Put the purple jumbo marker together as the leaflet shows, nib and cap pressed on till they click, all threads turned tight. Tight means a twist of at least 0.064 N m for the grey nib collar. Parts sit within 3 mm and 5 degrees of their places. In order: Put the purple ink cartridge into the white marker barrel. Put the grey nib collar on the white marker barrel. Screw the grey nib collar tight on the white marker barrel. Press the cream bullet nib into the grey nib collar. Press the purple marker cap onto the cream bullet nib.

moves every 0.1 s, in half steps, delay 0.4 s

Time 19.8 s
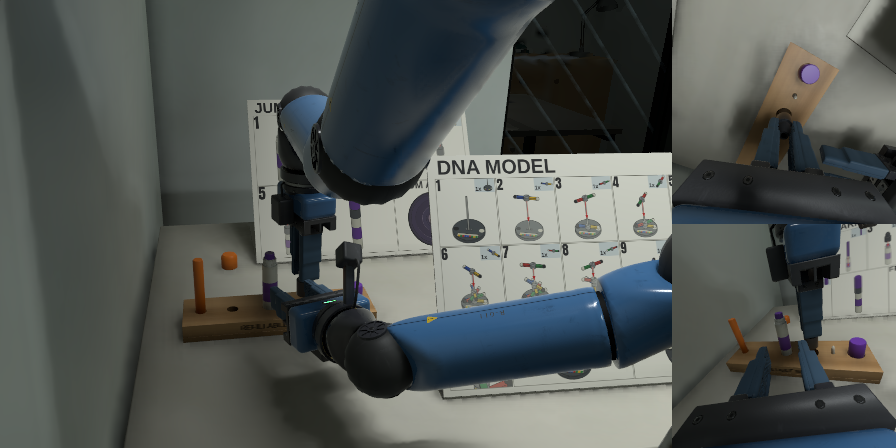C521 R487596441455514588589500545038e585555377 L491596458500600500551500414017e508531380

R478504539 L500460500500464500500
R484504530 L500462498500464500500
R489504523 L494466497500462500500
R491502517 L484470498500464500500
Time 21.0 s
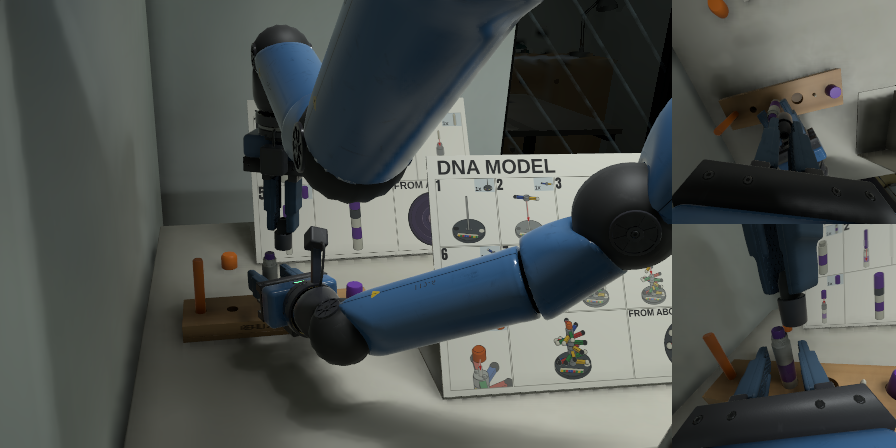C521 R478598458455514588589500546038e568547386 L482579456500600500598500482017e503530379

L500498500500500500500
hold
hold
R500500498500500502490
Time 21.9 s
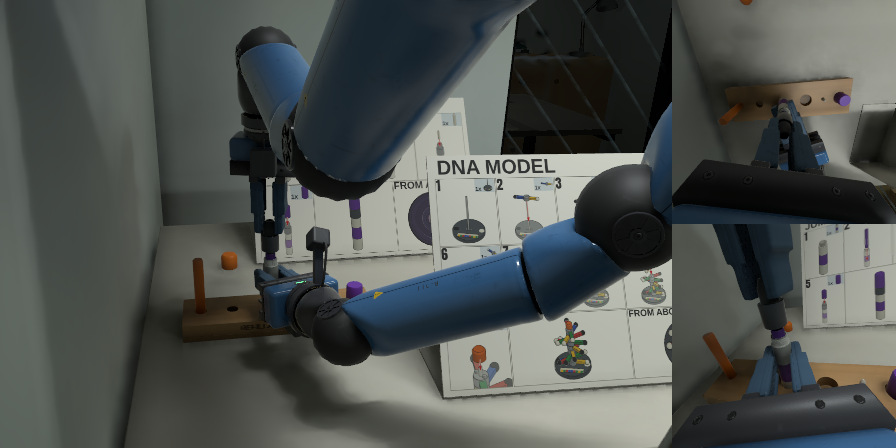C521 R478599458455514588589500546020e569547386 L479580456500600500600500492017e502529379

hold
L500506500
L500512500
L500516498
L500516498
L500514500
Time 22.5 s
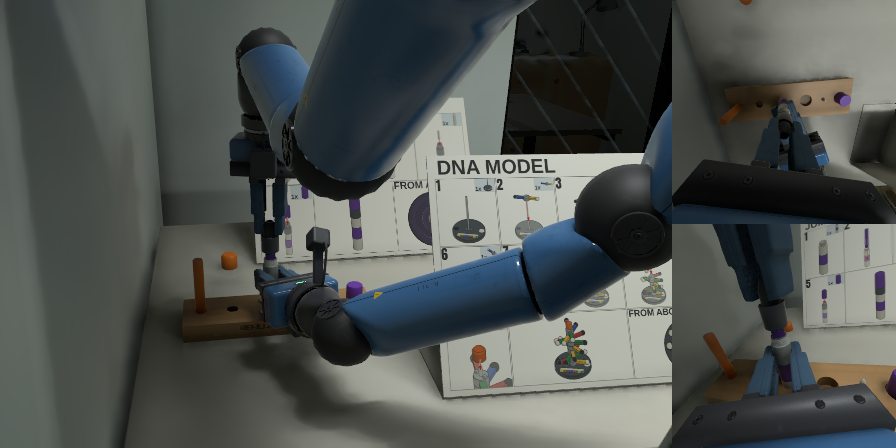C521 R478599458455514588589500546020e569547386 L479581456500600500600500492017e502529379

L500512500
hold
hold
L502504500500546500500
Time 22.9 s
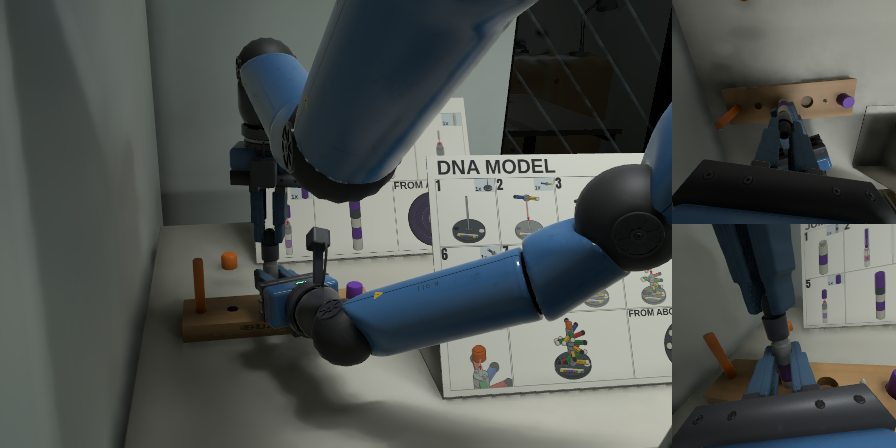C521 R478599458454514588589500546020e569547386 L479584456500600500600500492017e502530379

L502504500500592500500
L502504500500608500500
L502504500500610500500
L502504500500610500500
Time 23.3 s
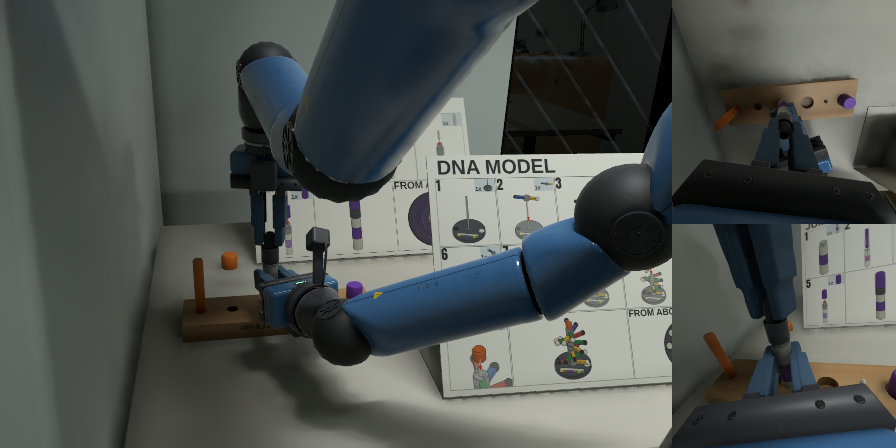C521 R478599458455514588589500546020e568547386 L479584456500600500598500478017e502530379

L502504498500610500500
L502504498500610500500
L500504500500610500500
L500504500500610500500
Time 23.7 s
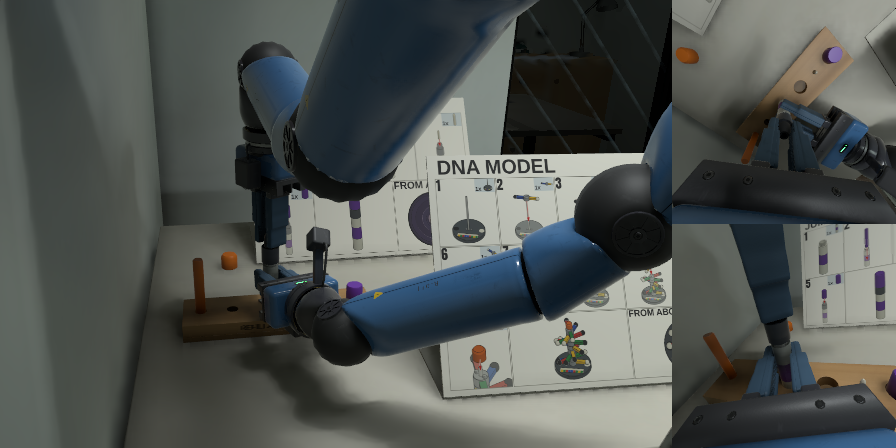C521 R478599458455514588589501546020e568547386 L479584456500600500550500413017e502530379

L500504500500610500500
L502504500500610500500
L502504500500610500500
L502504500500610500500
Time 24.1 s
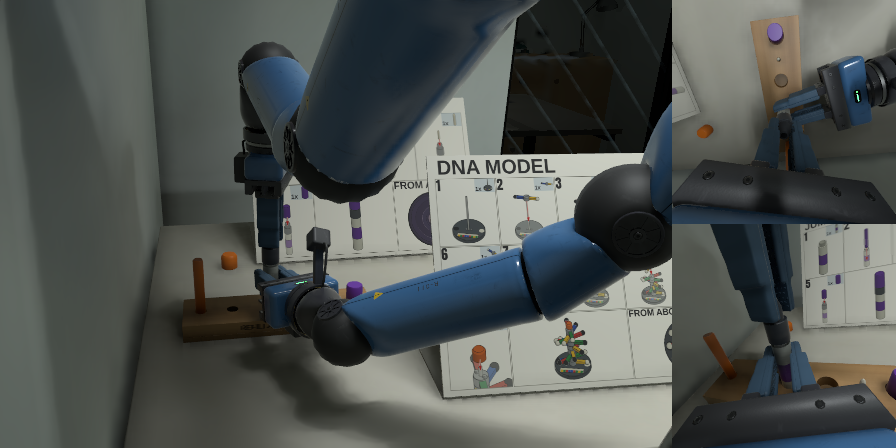C521 R478599458455514588589501546020e568547386 L479584455500600500469500405017e502530379

L500502498500610498500
L500502500500612498500
L500502500500612500500
L502502500500608500500
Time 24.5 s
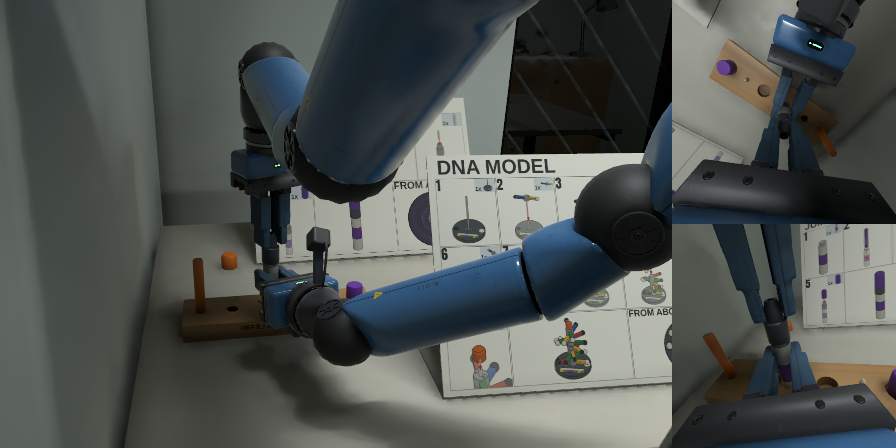C521 R478599458455514588589501546020e568547386 L479584455499600500409499458017e502530379

L502500500500608500500
L500500500500610500500
L500500500500610500500
L500500500500608500500
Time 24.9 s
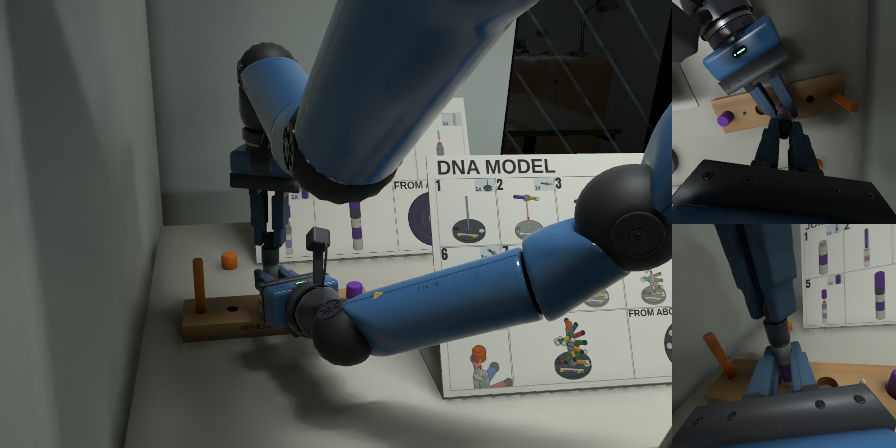C521 R478599458455514588589500546020e568547386 L479585455500600500409500541017e502530379

L502500500500608500500
L502500500500608500500
L500498500500602498514
L500498500500566498500
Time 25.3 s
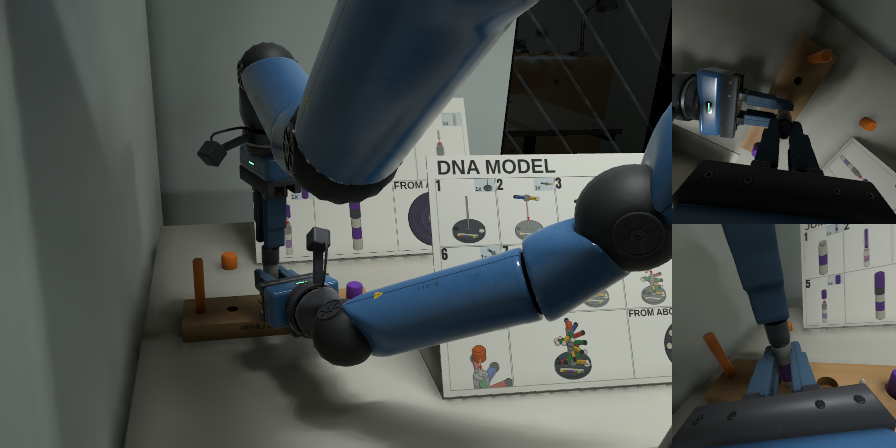C521 R478599458455514588589500546020e569547386 L479585455500600500469500595017e502530379

L500498500500526500500
hold
hold
hold
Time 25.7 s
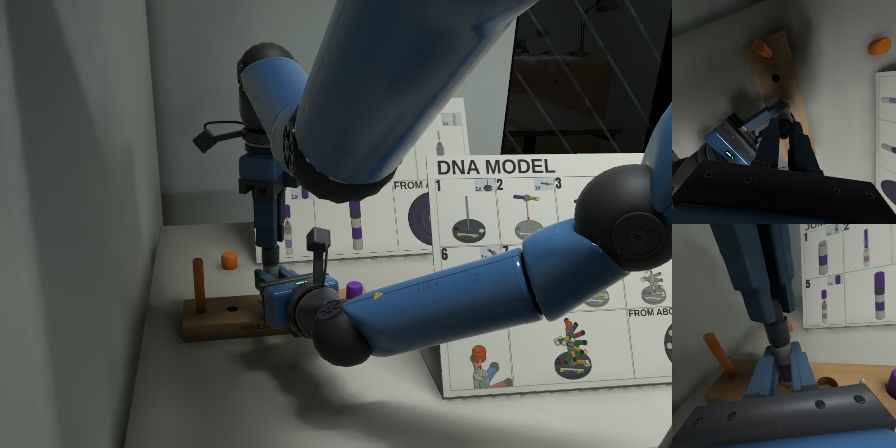C521 R478599458455513588589500546020e569547386 L479585455500600500537500593017e502530379

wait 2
L500500500500454500500
L502502500500408500500
L502502500500392500500
L502500500500390500500
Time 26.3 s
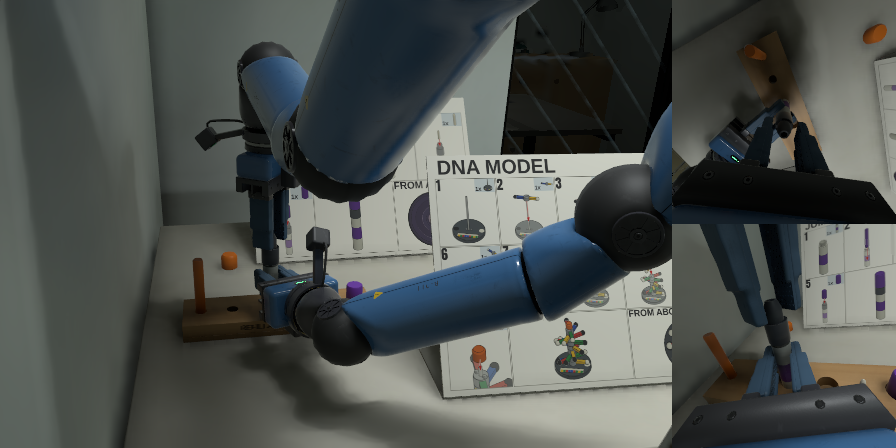C521 R478599458455514588589500546020e569547386 L479584456500600500539500592031e502530379

L500500500500390500500
L500500498500392500500
L500500498500392500500
L500500500500392500500
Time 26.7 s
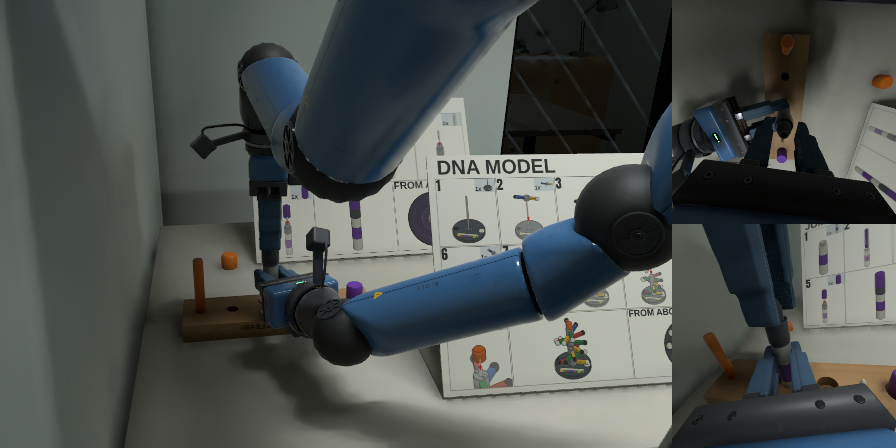C521 R478599458455514588589500546020e569547386 L479585456500600500474500597031e502530379

L500498500500390500500
L500498500500390500500
L500500500500392500500
L500500500500392500500
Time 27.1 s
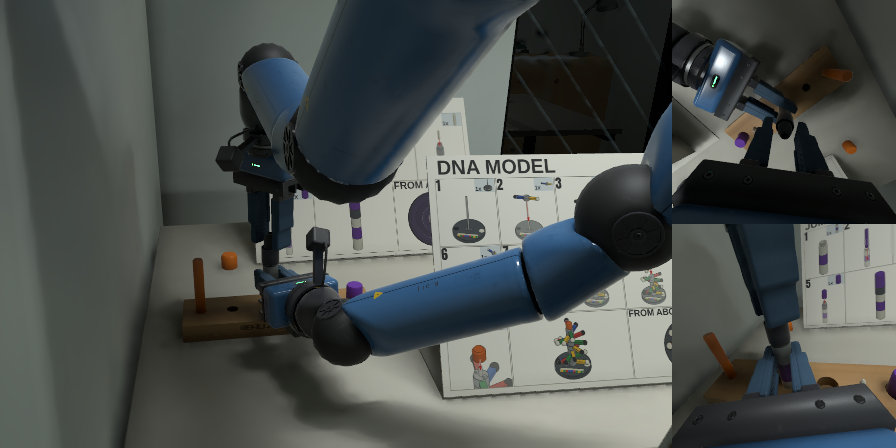C521 R478599458455514588589500546020e569547386 L479585455500600500411500546031e502530379

L500500500500392500500
L500500500500392500500
L500498500500390500500
L500498500500390500500
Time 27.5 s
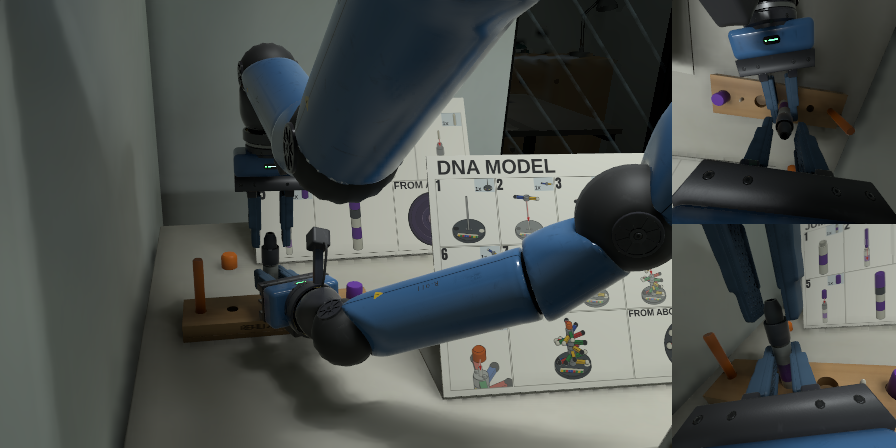C521 R478599458455514588589500546020e569547386 L479585455500600500406500465031e502530379

L500500500502392500500
L500500500502392500500
L500500500500392500500
L500500500500390500500
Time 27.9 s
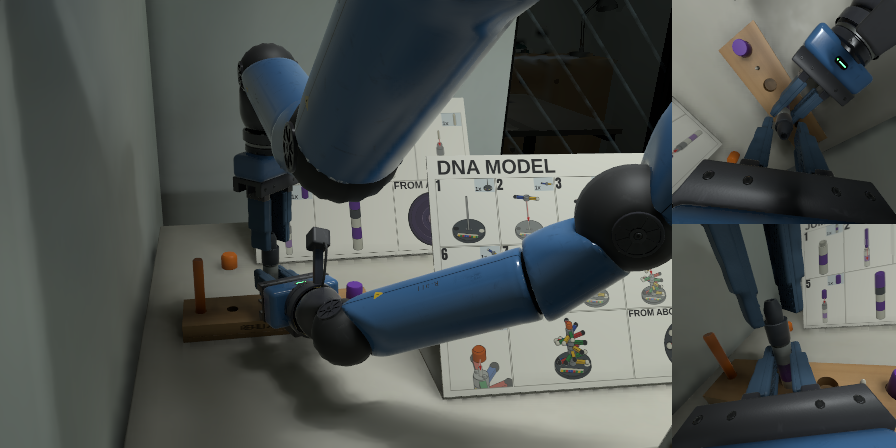C521 R478599458455514588589500546020e569547386 L479585456500600500464500407031e502530379

L500500500500390500500
L502498500500392500500
L500498500500392500500
L500500500500398500479
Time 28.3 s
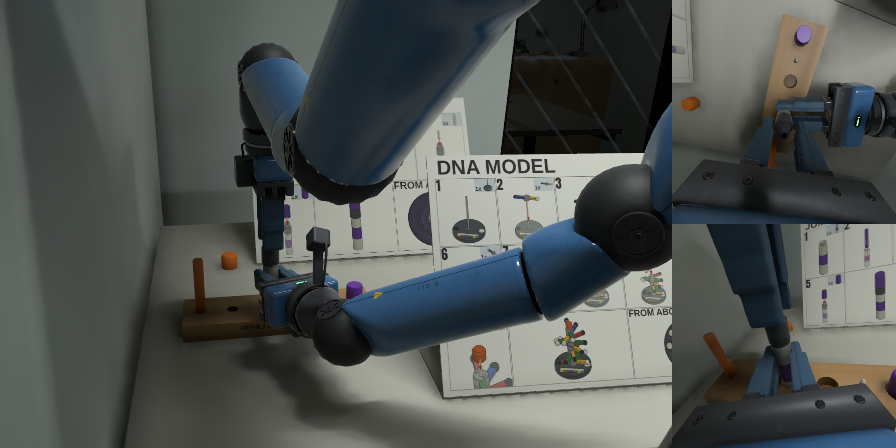C521 R478599458455514588589500546020e569547386 L479585456500600500544500410031e502530379

L500500500500436500500
L500500500500478500500
L500500500502494500500
hold
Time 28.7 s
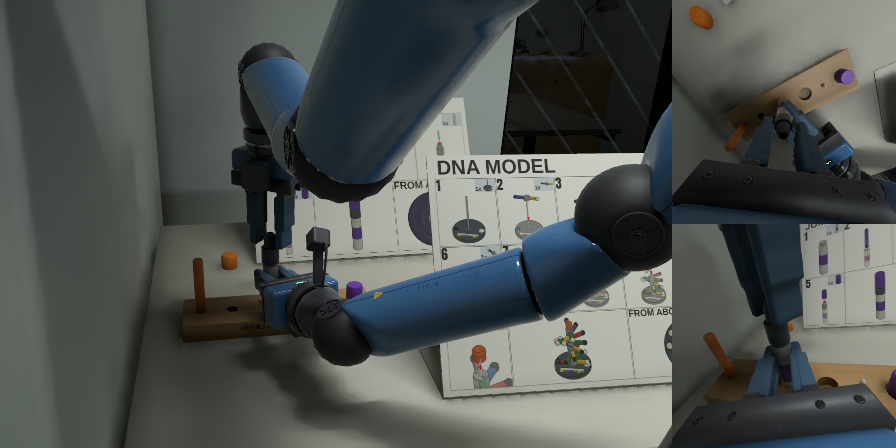C521 R478599458454514588589500546020e569547386 L479585456500600500596500472031e502530379

hold
L500500498500510500494
L500500498500548500500
L500500500498588500500
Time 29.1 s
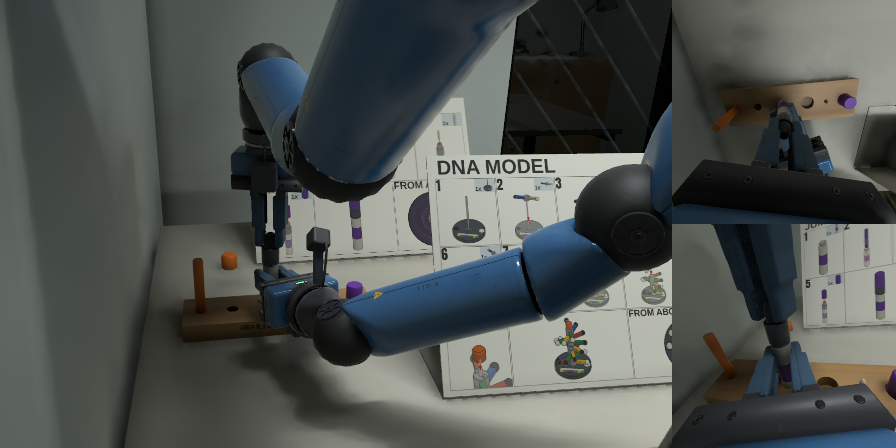C521 R478599458454514588589501546020e569547386 L479585456500600500600500492016e502530379

L500500500498606500500
L502500500500610500500
L502500500500608500500
L500500500500608500500
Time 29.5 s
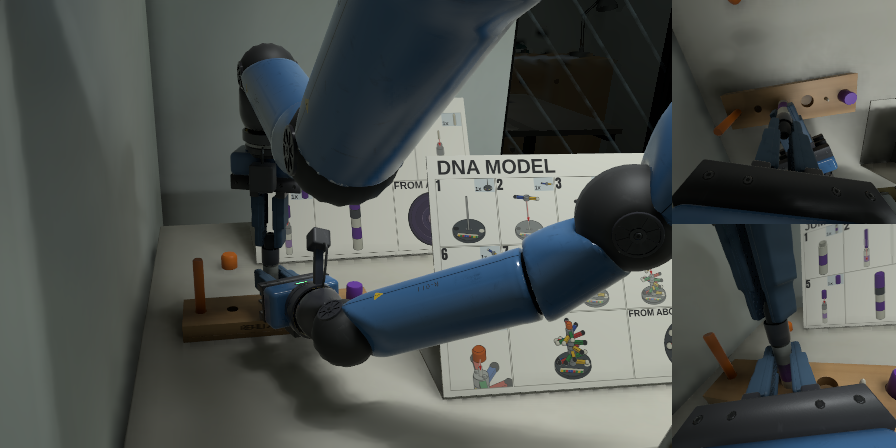C521 R478598458455513588589500546020e568547386 L479585455500600500595500467016e502530379

L500500500500610500500
L500500500500610500500
L500500500500608500500
L500500500500608500500
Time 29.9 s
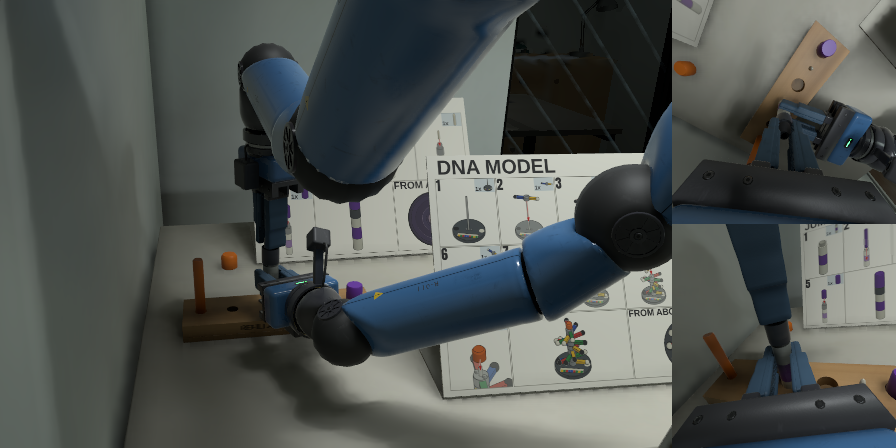C521 R478599458455514588589501546020e569547386 L479585456500600500540500408016e502530379

L500500500500608500500
L502500500500610498500
L502500500500610498500
L500500500500608500500
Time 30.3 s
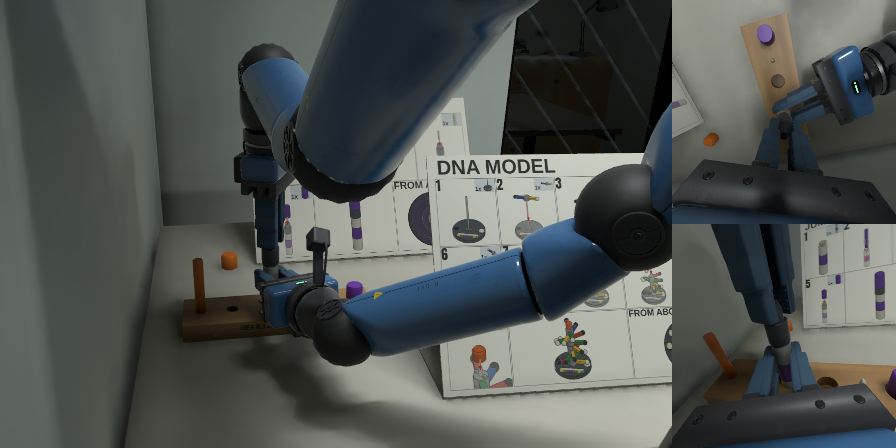C521 R478599458455514588589500546020e568547386 L479585455500600500458500409016e502530379

L500500500500608500500
L502500500500610500500
L502500500500610500500
L502500500500610500500
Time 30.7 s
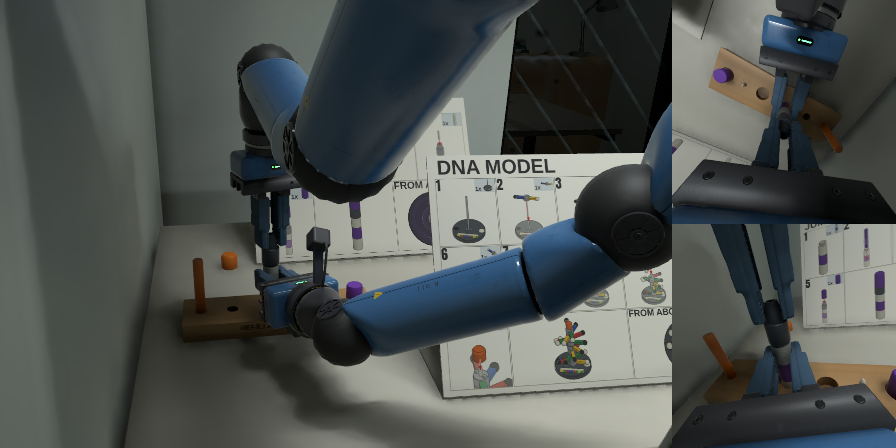C521 R478599458455514588589501546020e569547386 L479585455500600500405500470016e502530379

R498500500500500498500 L500500500500610500500
L500500500500608500500
L502500500500608500500
L502500500500608500500
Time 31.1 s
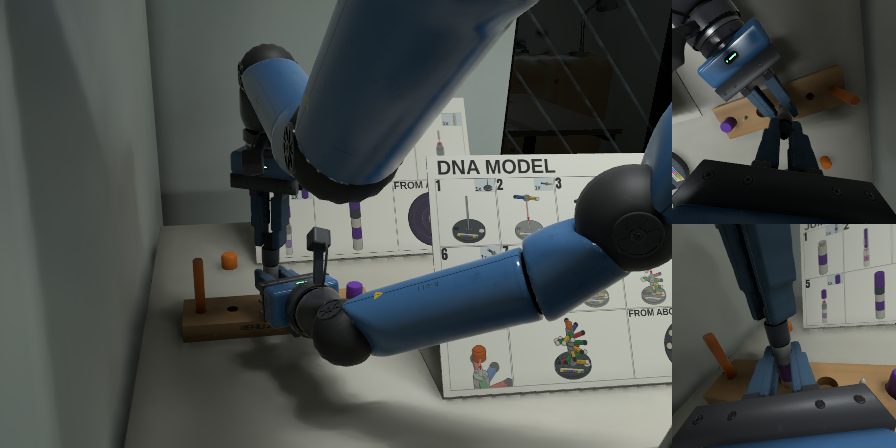C521 R478598458455514588589501546020e569547386 L479585455500600500414500551016e502530379

L502500500500610498500
L502500500500602498515
L502498500502564500500
L502498500502526500500
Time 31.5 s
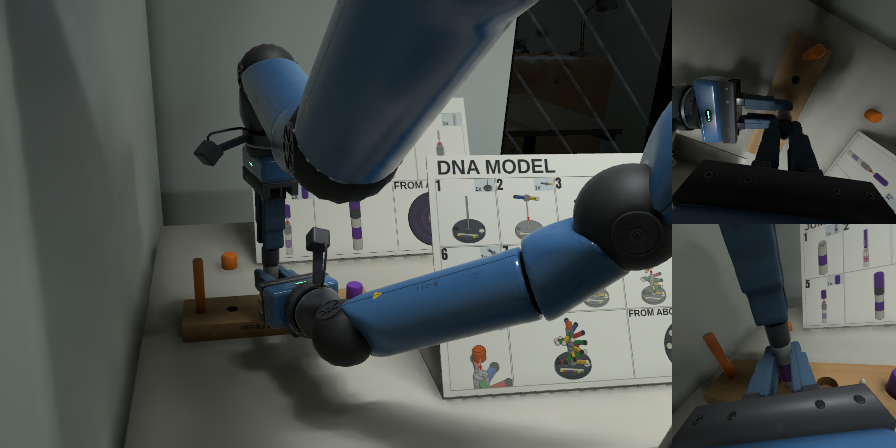C521 R478599458455513588589500545020e568547386 L479585455499600500480500598016e502530379

hold
hold
hold
hold
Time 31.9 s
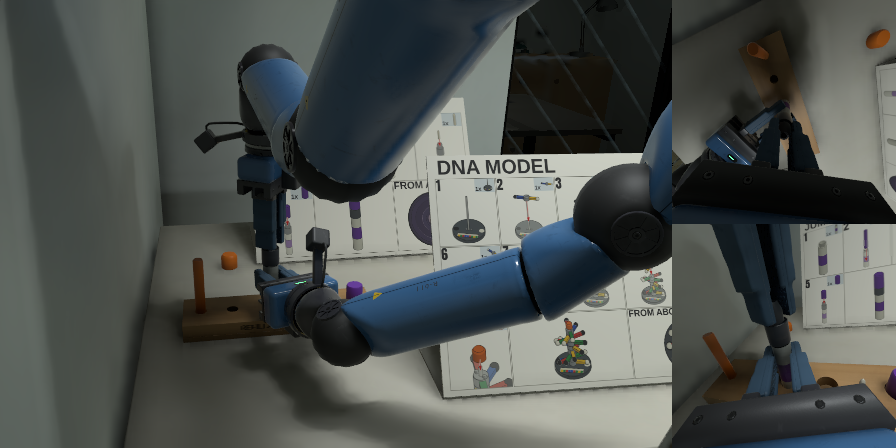C521 R478599458455514588589500546020e568547386 L479585456499600500539500592024e502530379

L500500500500454500500
L500500498500406500500
L500500500500392498500
L500500500500392498500
L500500500500390500500
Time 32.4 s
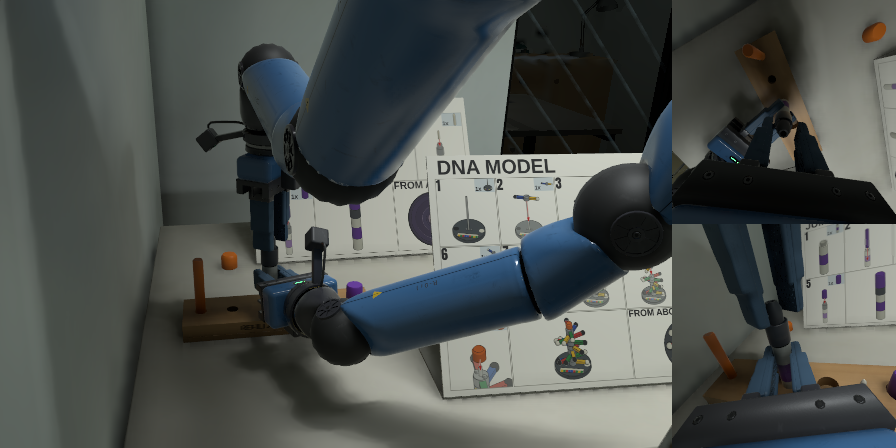C521 R478599458455514588589500546020e568547386 L479585456500600500527500596031e502530379

L500500500500392500500
L500498500500392500500
L500498500500390500500
L500500500500392500500
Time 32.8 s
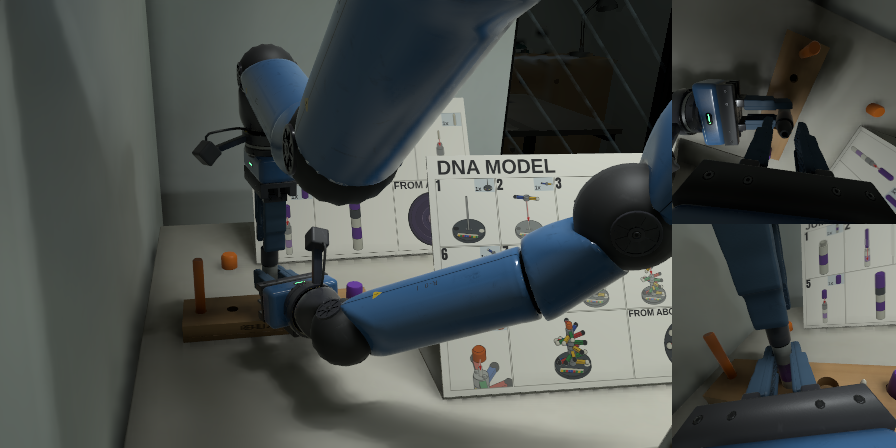C521 R478599458455514588589500546020e568547386 L479585455500600500446500584031e502530379

L500500500500392498500
L500500500500390498500
L500500498500392500500
L500500498500392500500
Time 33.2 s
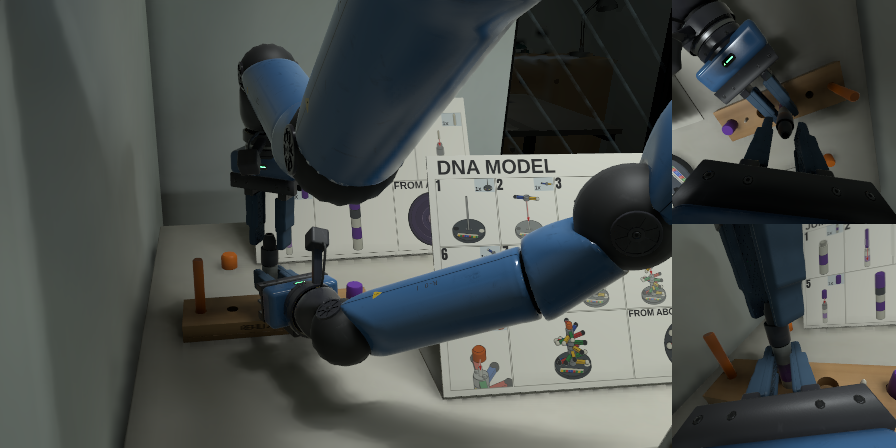C521 R478599458455514588589500546020e568547386 L479585456500600500402499517031e502530379

L500498500500390500500
L500498500500390500500
L500500500500392498500
L500500500500392498500
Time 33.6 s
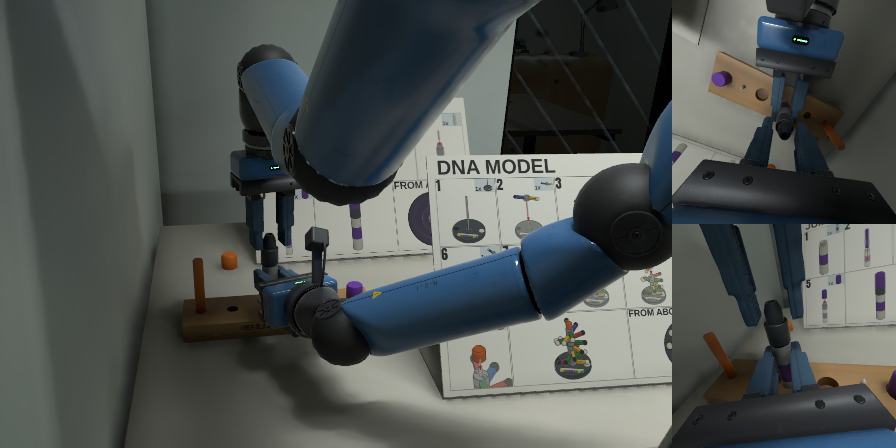C521 R478599458455514588589500546020e568547386 L479585455500600500421500439031e502530379

L500500500500392500500
L502500500500392500500
L502500500500390500500
L500498500500390500500
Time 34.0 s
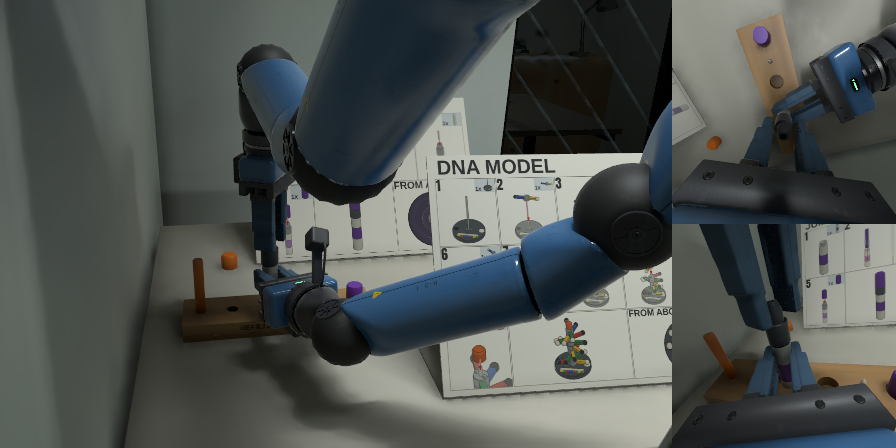C521 R478599458455514588589500546020e568547386 L479585455500600500493500400031e502530379

L500498500500392500500
L500500500500392500500
L500500500500398500479
L500500500500436500500
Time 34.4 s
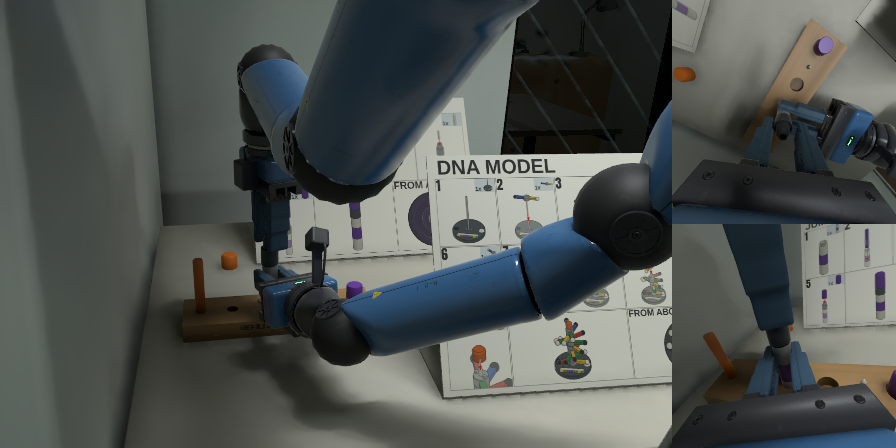C521 R478599458455514588589500546020e568547386 L479585455500600500569500428031e502530379

L500500500500476500500
hold
L500498500500498500500
L500498500500500500500
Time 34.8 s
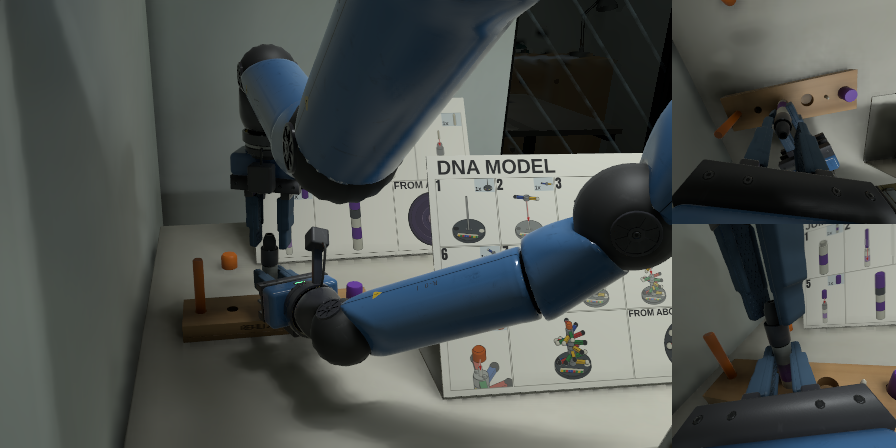C521 R478599458455514588589500546020e568547386 L479585455500600500599500488031e502530379

L502498500500510500500
L502498498500548500500
L502498498500588500493
L502500500500606500500
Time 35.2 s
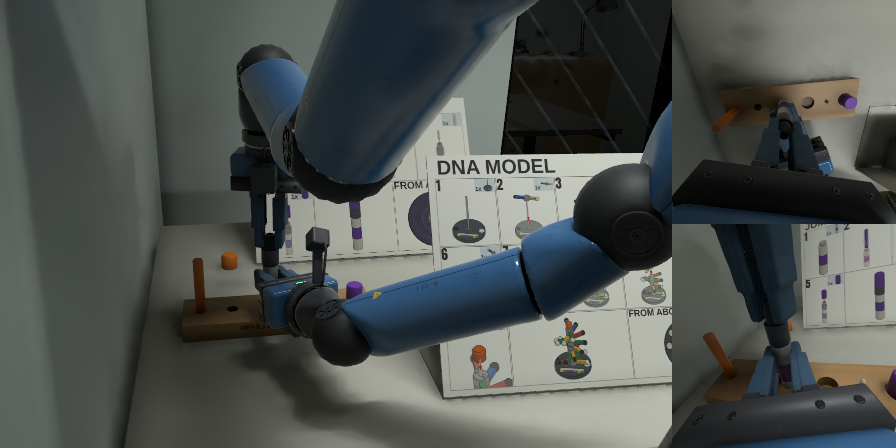C521 R478599458455514588589500546020e568547386 L479585456500600500600500491016e502530379

L500498500500610500500
L500498500500610500500
L502500500500608500500
L502500500500608500500
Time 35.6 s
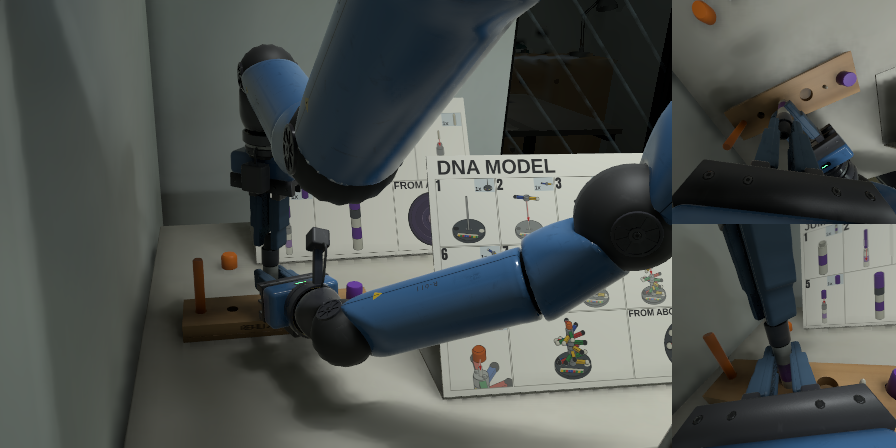C521 R478599458455514588589500545020e568547386 L479585455500600500579500439016e502530379

L502498500500608498500
L502498500500608498500
L500498500500610500500
L502500498500610500500
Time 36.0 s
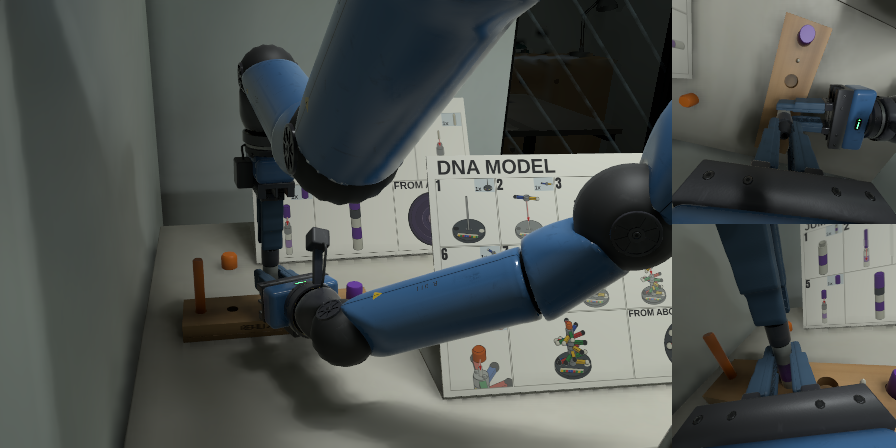C521 R478599458455513588589500545020e568547386 L479585455499600500508500400016e502530379

L502498500500608500500
L502498500500610500500
L502498500500610500500
L502500500500608500500
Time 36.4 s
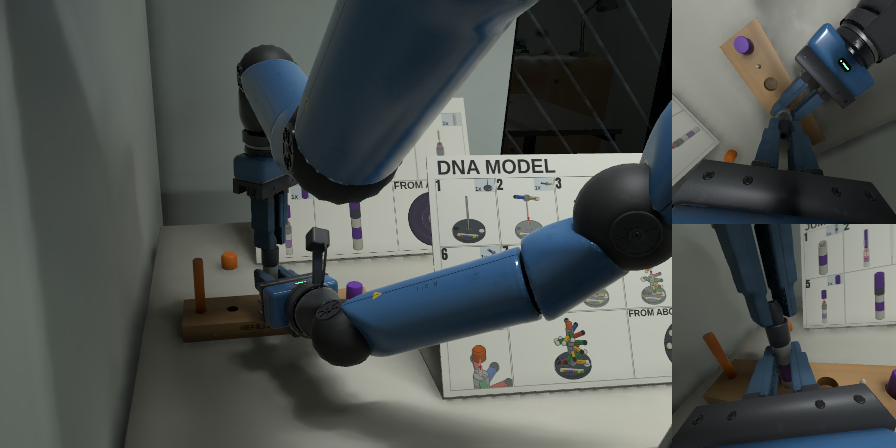C521 R478599458455513588589500546020e568547386 L479585455500600500431500427016e502530379

L502500500500608500500
L502498498500610498500
L502498498500610498500
L500500500500608500500
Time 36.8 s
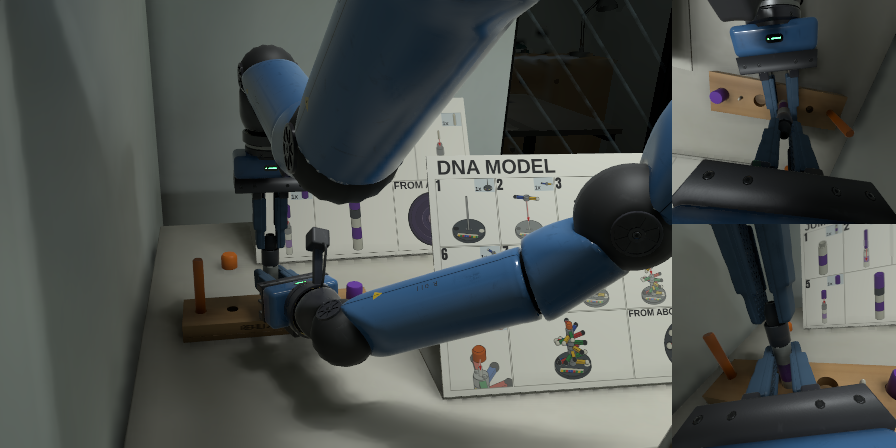C521 R478599458455514588589500545020e568547386 L479585456499600500400499502016e502530379

L502500500500608500500
L502498500500610500500
L502498500500610500500
L502500500500608500500
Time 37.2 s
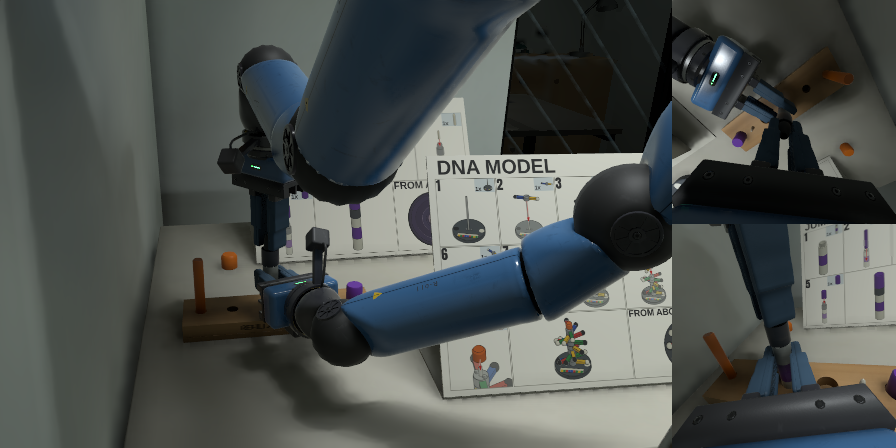C521 R478599458455514588589500546020e568547386 L479585455500600500434500576016e502530379

L502500498500602500515
L502498498500566498500
L502498500500526498500
L500498500
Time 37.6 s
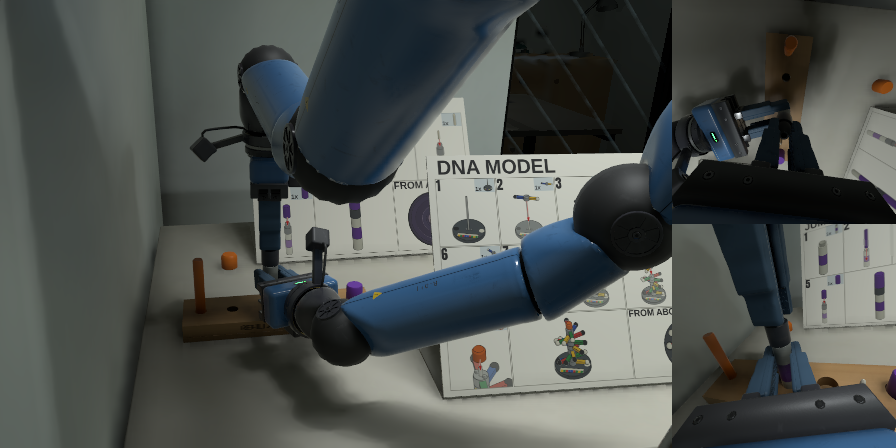C521 R478599458455514588589500545020e568547386 L479585456500600500512500599016e502530379

hold
hold
hold
hold
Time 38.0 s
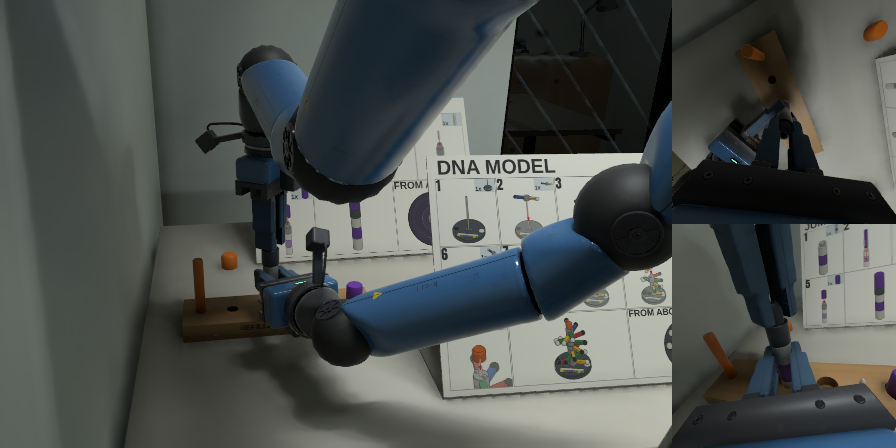C521 R478599458455514588589500546020e568547386 L479585456500600500542500591030e502530379

hold
L500500500500454500500
L500500500500406500500
L500500500500392500500
L500500500500392500500
L500500500500392500500
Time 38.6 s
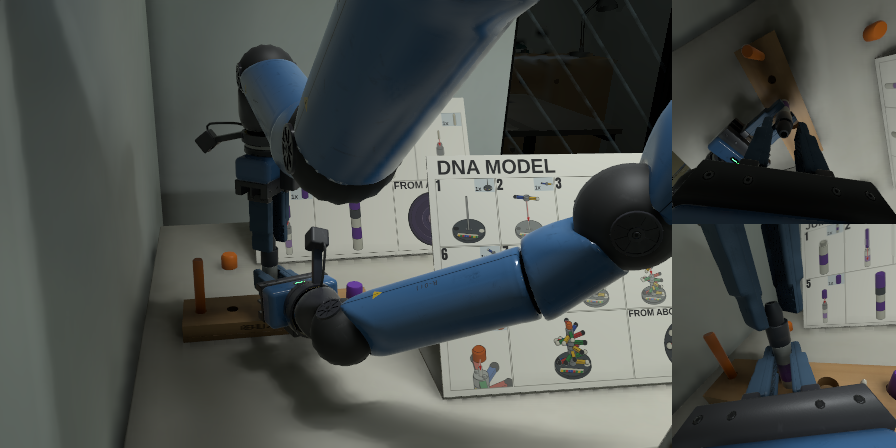C521 R478599458455514588589500546020e568547386 L479585455500600500528500596031e502530379

L500500498500390500500
L502500498500390500500
L502500500500392500500
L500498500500392500500
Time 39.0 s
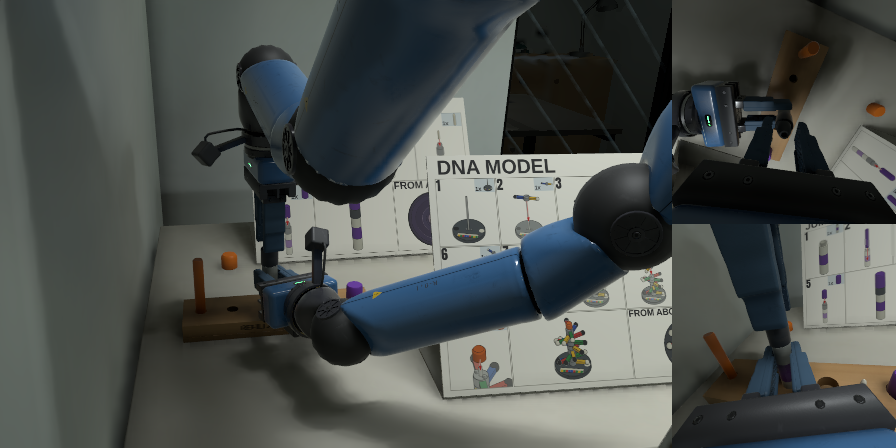C521 R478599458455514588589500546020e568547386 L479585456500600500448500585031e502530379

L500498500500392498500
L500500500500392498500
L500500500500390500500
L500498500500390500500
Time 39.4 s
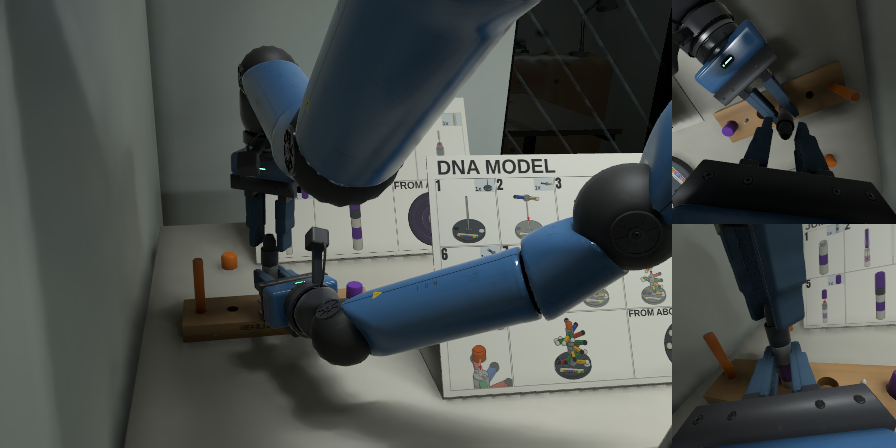C521 R478599458455514588589500546020e568547386 L479585455500600500402499518031e502530379

L500500500500392500500
L500500500500392500500
L500500500500390500500
L500498500500390498500
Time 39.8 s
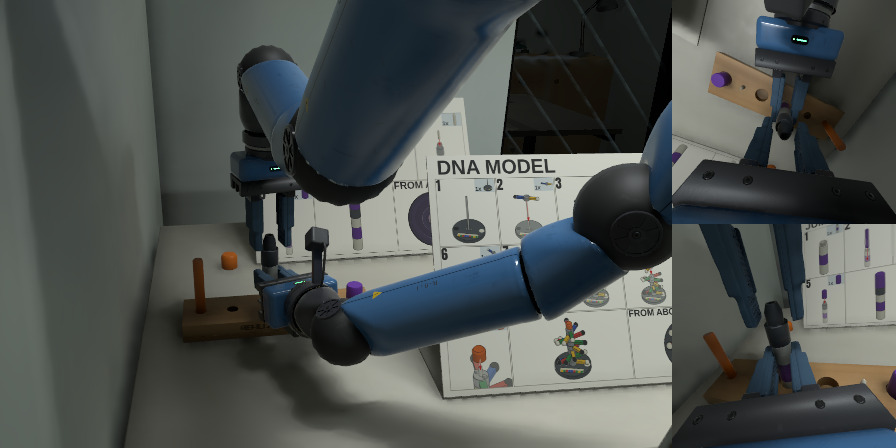C521 R478599458455514588589500546020e568547386 L479585455500600500421500439031e502530379

L500498500500392498500
L500500500500392500500
L500500500500392500500
L500500500500390500500
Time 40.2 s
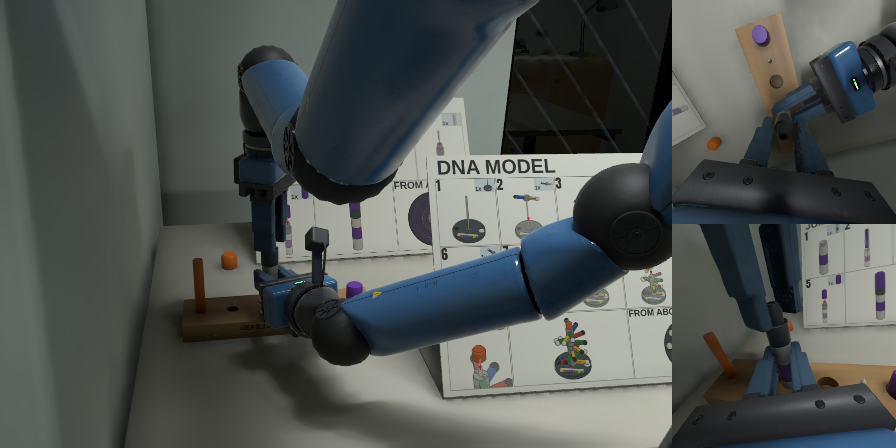C521 R478599458455514588589500546020e568547386 L479585455500600500492500400031e502530379

L500500500500390500500
L500500500500392500500
L500498500500400500479
L500498500500436500500
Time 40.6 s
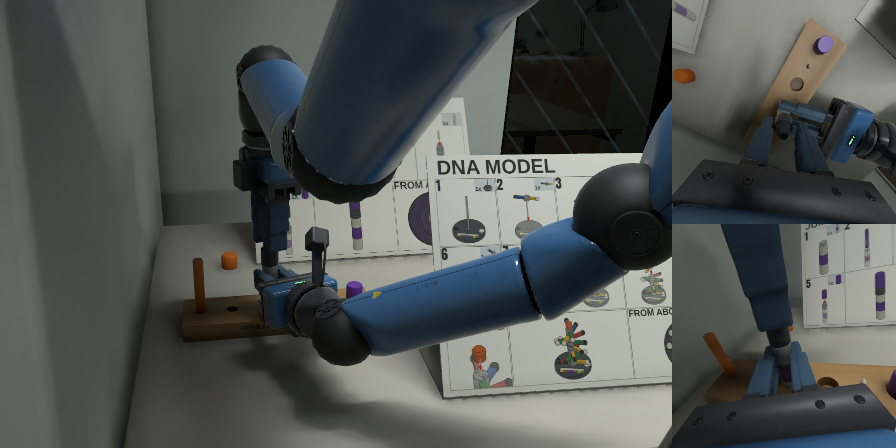C521 R478599458455514588589500546020e568547386 L479585455500600500569500427031e502530379

L502500500500476500500
L502500498500494500500
hold
hold
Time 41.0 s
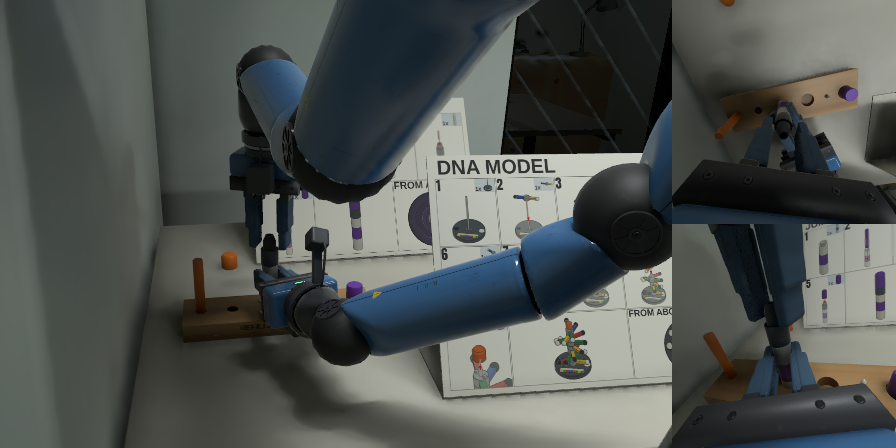C521 R478599458455514588589500546020e568547386 L479585456500600500599500487031e502530379

L500500500500510500500
L500500500500548500500
L500500500500588500493
L500500500500606500500
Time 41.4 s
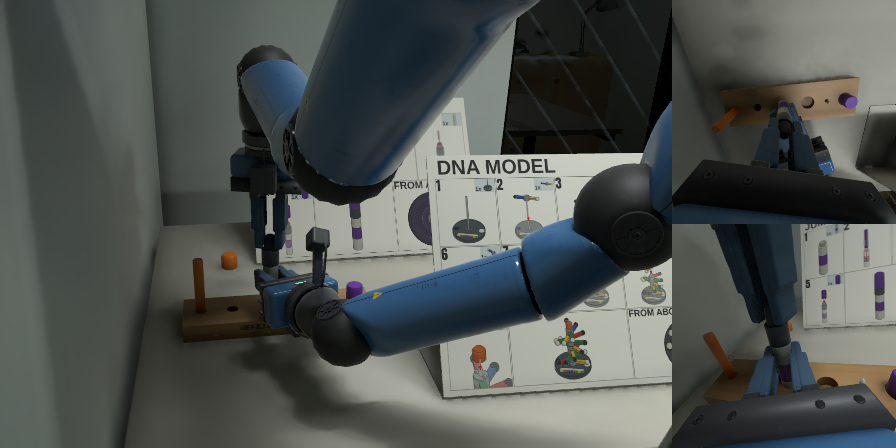C521 R478599458455514588589500546020e568547386 L479585455500600500600500490017e502530379

L502500500500608500500
L502500500500608500500
L502500500500610500500
L502500500500610500500
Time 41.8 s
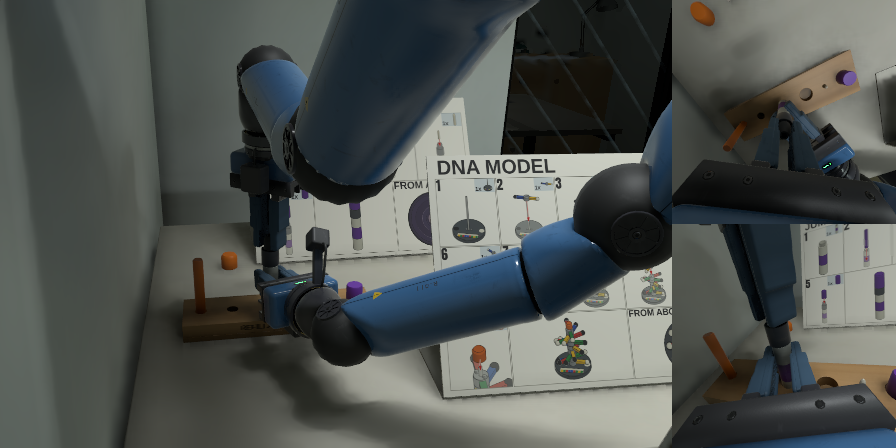C521 R478599458455514588589500546020e568547386 L479585455500600500579500438017e502530379

L502500500500608500500
L500500500500608498500
L500500500500610498500
L502500500500610500500
